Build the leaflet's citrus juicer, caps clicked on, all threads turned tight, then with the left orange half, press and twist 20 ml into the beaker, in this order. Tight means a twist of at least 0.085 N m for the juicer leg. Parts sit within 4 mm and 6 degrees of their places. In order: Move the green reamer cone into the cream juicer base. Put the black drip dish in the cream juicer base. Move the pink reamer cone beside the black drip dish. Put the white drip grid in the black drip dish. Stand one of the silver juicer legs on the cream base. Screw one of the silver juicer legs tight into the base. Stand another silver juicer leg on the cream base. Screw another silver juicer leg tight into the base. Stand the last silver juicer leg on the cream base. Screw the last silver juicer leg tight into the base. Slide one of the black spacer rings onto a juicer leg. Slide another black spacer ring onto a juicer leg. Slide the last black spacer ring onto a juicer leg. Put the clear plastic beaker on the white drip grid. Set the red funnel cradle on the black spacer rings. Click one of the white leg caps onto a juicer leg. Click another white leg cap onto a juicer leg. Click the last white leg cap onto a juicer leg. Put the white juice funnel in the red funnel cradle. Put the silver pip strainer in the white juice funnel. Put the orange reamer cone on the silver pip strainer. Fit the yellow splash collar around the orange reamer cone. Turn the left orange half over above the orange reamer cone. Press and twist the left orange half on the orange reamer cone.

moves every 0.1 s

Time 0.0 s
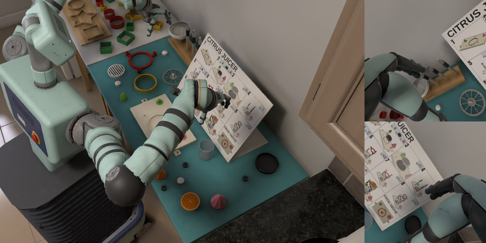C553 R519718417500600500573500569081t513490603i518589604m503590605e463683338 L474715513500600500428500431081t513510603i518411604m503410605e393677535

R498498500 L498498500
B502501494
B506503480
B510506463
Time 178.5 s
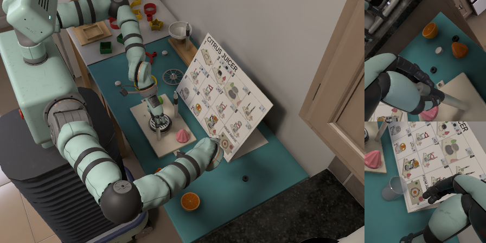C553 R518752398499600500535500594066t512500604i517578606m504578605e462682329 L471767444500600500435500576011t513473604i518448605m503450605e435703530

L498499500500459500500t500501500i500498500m500498500
L499498500500450499500t500502500i500497500m500498500
L499498500500448499500t500506500i500494500m500494500
L499498500500448499500t500507500m500493500e514499462
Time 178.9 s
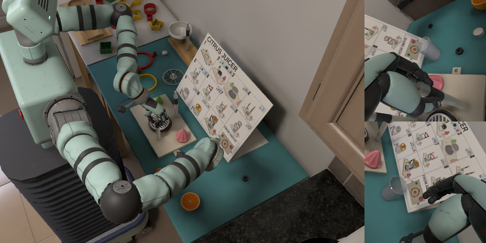C553 R518752398499600500535500594066t512500604i517578606m504578605e462682329 L471767444499600499401499513020t513476604i518443605m503446605e437708522

L499498500499452499500t500505500i500497500
L499499501494468498500
L498500502489486496500
L498500503485494495500
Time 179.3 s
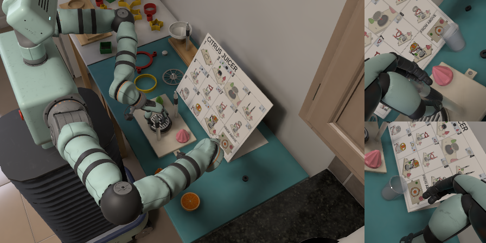C553 R518752397499600500535500594066t512500604i517578606m504578605e462682329 L472767443504599487404501473026t513480604i518441605m503442605e440708515

L498500504483495495500
L498500503483495495500
L498500502483495494500
L498500502483495494500
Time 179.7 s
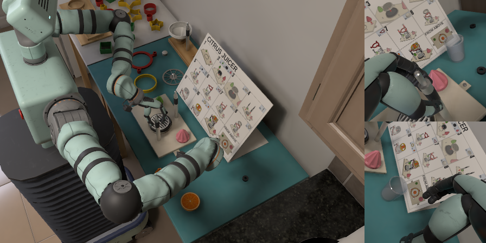C553 R518752398499600500535500594066t512500604i517578606m504578605e462682329 L472767444514592463406500466026t513480604i518441605m503442605e434717525

L497501502483495494500e481528518
L497501503483496493500e474540516
L497500503483496492500e467548513
L497501503483495492500e464548508
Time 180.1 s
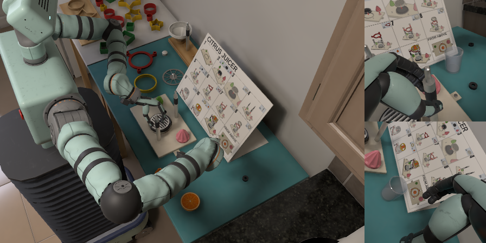C553 R518752398499600500535500594066t512500604i517578606m504578605e462682329 L471767444526577442409500460026t513480604i518441605m503442605e423733532

L498501502484495492500e462545504
L497501501484495491500e459544500
L497501501483495491500e457541496
L497502502484495491500e456538493
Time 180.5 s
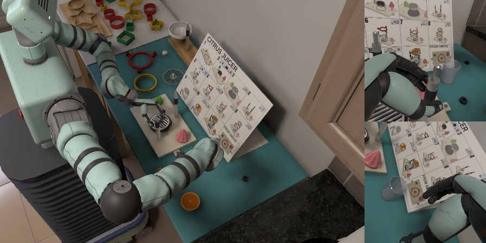C553 R518752397499600500535500594066t512500604i517578606m504578605e462682329 L471768444539558428412500453026t513480604i518441605m503442605e406751532

L498502502484495491500e459532491
L498502502484495490500e459529487
L498502501484495490500e456529480
L497501500485496490500e457527475
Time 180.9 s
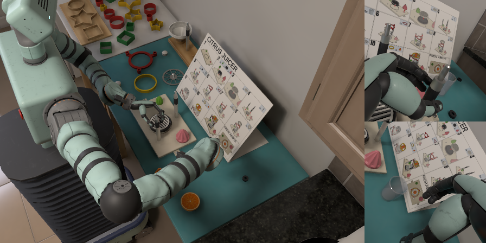C553 R518752398499600500535500594066t512500604i517578606m504578605e462682329 L471768445550534420415500447026t513480604i518441605m503442605e388764527

L498501500487496491500
L498501500492497495500e478512483
L499500501497499498500
hold
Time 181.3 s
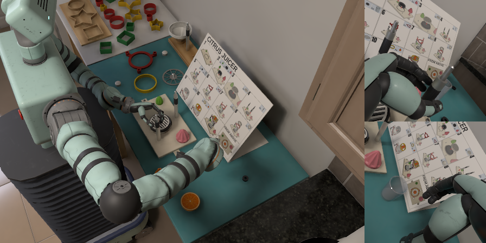C553 R518752397499600500535500594066t512500604i517578606m504578605e462682329 L471768445554523419417500444026t513480604i518441605m503442605e378770520

hold
L499499500t500497500i500502500m500502500
L499499499500499500500t500496499i500501500m501500500
Lt501486496i500507498m501504499
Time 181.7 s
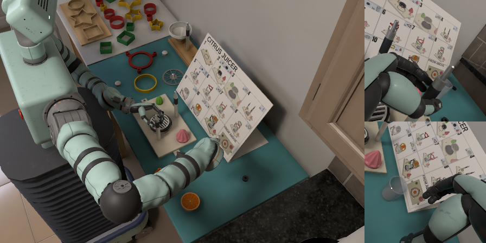C553 R518752398499600500535500594066t512500604i517578606m504578605e462682329 L471769444555522420417500444022t513477604i518443605m503442605e378770519

Lt500496500i500503500m500504500
Lt500502501i500502501
Lt500506501i500501501m500503501
Li500503501m500504501
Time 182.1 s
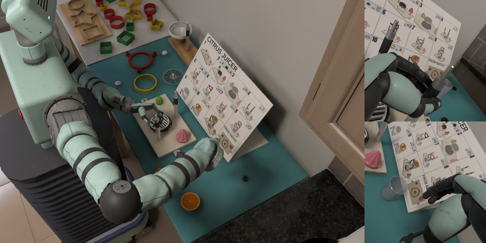C553 R518752397499600500535500594066t512500604i517578606m504578605e462682329 L471768444555523420417500444018t513477604i518446605m503447605e378770519

Li500505500m500504500
Li500505500m500505500
Li500506500m500500499
Lt501490498i500507497m500504498
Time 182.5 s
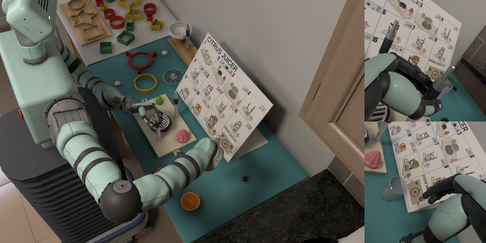C553 R518752398499600500535500594066t512500604i517578606m504578605e462682329 L472769445555523420417500444017t513478604i518450606m503449605e378770519

Lt502478493i499514493m500507496
Lt503470487i499520489m501511495
L497498500500501500500t503473488
L498498501500507500500m501511495
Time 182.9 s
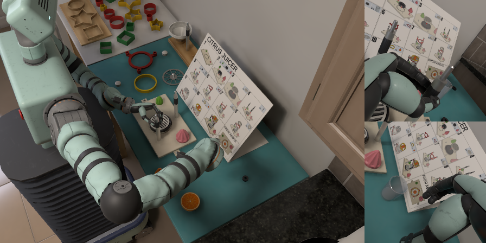C553 R518752397499600500535500594066t512500604i517578606m504578605e462682329 L472768444553523419416500445010t513473603i515451605m504450605e378770519

L499498502500513500500i501520490
L499498503500516500500
L499498503500517500500
L499498503499517500500
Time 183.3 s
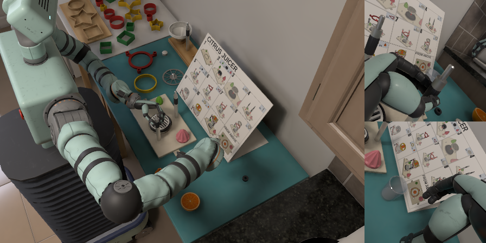C553 R518752398499600500535500594066t512500604i517578606m504578605e462682329 L472769444533523408406500466010t513473603i517451605m504450605e386763531

L500498504499517500500
L500497504500517500500
L500497504500518500500
L501497504500518500500
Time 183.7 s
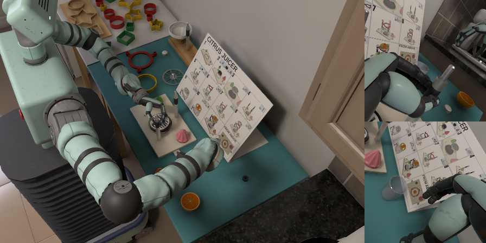C553 R518752397499600500535500594066t512500604i517578606m504578605e462681329 L472769445508522403400500491010t513473603i517451605m504450605e397751540

L501497504500517500500
L501497505500517500500
L501497505500517500500
L502497505500516500500
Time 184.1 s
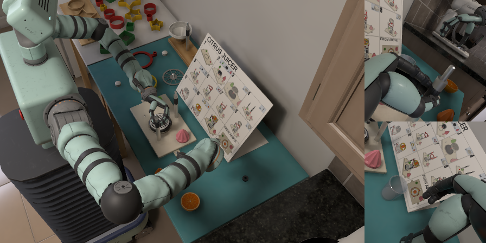C553 R518752397499600500535500594066t512500604i517578606m504578605e462681329 L472768445484522404401500517010t513473603i517451605m504450605e408740543

L502497506501514499500e519482497
L501497506501509500500e511490498
Le505495500
hold
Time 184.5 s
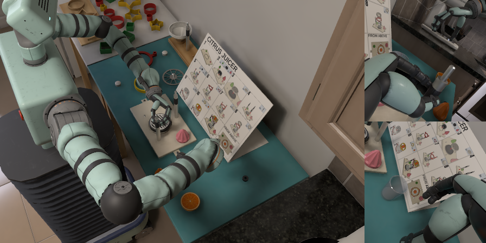C553 R518752397499600500535500594066t512500604i517578606m504578605e462681329 L472768445473523406404500527010t513473603i517451605m504450605e413736542

hold
L499497506t502480493i500515494m500509496
Lt501493498i500505498m500503499
Lt500501500i499500500m500499500
Lt500501500i499499500
Lt500502499i499499499m500499499
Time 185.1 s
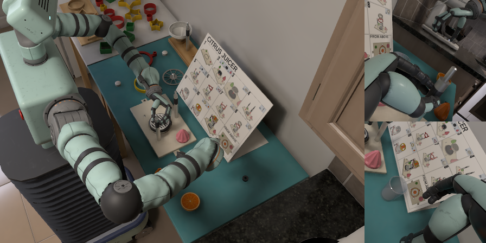C553 R518752398499600500535500594066t512500604i517578606m504578605e462681329 L473768446474523406404500527013t513474604i518449606m505449605e413736543

Lt500503500i500498500m500497500
Lt500506500i500494499m500493500
Lt500505501i500494500
Lm499496500
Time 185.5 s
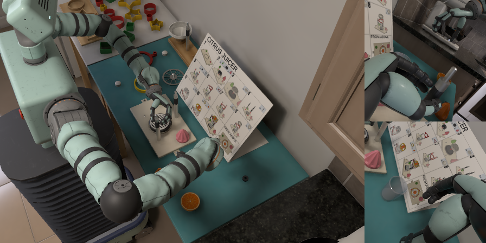C553 R518752398499600500535500594066t512500604i517578606m504578605e462682329 L473768446474523406404500527023t513479604i517444605m505443605e413736542

hold
L499498501499499499500m499499500
L497499499499494499500
L496499498500488500500
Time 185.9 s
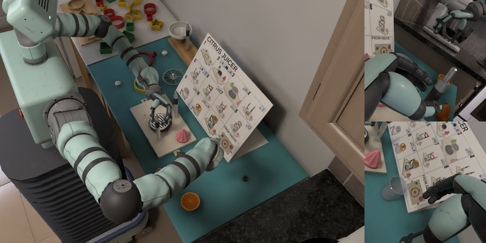C553 R518752398499600500535500594066t512500604i517578606m504578605e462681329 L472768446477522405403501523026t513480604i517442605m503442605e411737543

L495499498500484500500
L495499498500483500500
L495499498500483500500
L496499498500483500500
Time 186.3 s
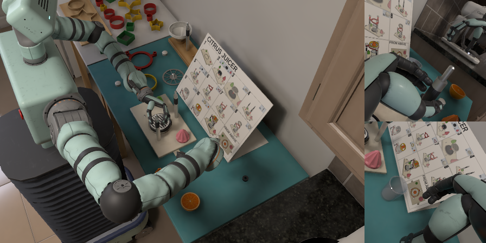C553 R518752398499600500535500594066t512500604i517578606m504578605e462682329 L472768445501523403400500499026t513480604i517442605m503441605e402746543

L496499499500483500500
L496499499500483499500
L496499499499483499500
L496499499499483500500
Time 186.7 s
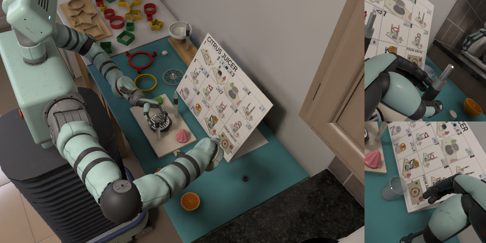C553 R518752398499600500535500594066t512500604i517578606m504578605e462682329 L472768445526523406404500473026t513480604i517442605m503441605e391758536

L496499499500483500500
L496499499500483499500e475524469
L497499499500484499500
L497498498500486500500
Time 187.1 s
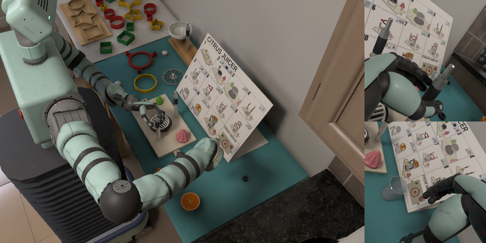C553 R518752397499600500535500594066t512500604i517578606m504578605e462682329 L471769445548523415413501451026t513480604i517442605m503441605e380768524

L498498499499491500500
hold
hold
Lt500498500i500502500m500502500
